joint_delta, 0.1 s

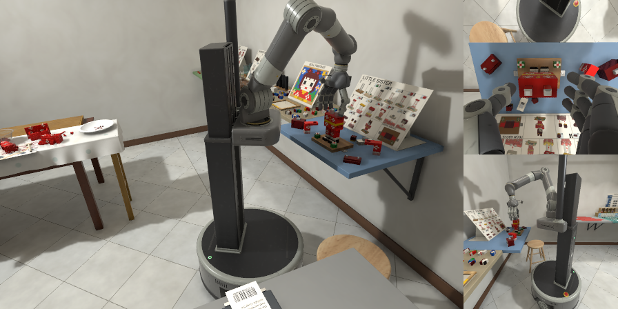R joints 46 34 88 122 -58 81 -81, 410 168 965, -9 -5 -99, -48 88 0, 96, tips 0 -61 176, 30 58 178, 0 58 178, -30 58 178. Torso joints 684. Base. Camera 209 -1232 1427, -19 87 -45, 98 18 -7

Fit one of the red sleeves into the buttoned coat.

R498479504505547511590500t500500500i500501500m500500500 B500500500
